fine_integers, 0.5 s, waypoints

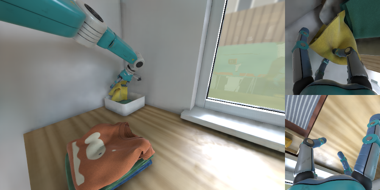R 360 -256 147, -1 1 -100, 20 98 0, 45, tips 0 -30 123, 96 0 109, 0 29 123, -93 0 111. L 594 597 150, -4 69 -72, 9 -72 -69, 7, tips 0 9 119, 76 0 122, 0 -12 121, -75 0 122. Base. Head 38 18. Camera 151 58 295, 75 59 -31, 62 -79 0
36047,-25617,14692,-3149,-31135,-94,4537,0,-2964,12332,9606,0,10852,0,2913,12316,-9337,0,11108,59370,59705,15008,-23717,-1258,42,727,0,874,11949,7596,0,12180,0,-1193,12117,-7505,0,12179,0,0,0,6643,3139

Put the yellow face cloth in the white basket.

36059,-25628,14679,-3150,-31134,-94,4530,0,-2974,12331,9595,0,10908,0,2848,12307,-9594,0,10868,59257,56284,14105,-25100,-283,-82,0,0,-367,11200,7593,0,12183,0,1017,10604,-7514,0,12172,23,-3,5,6633,3143
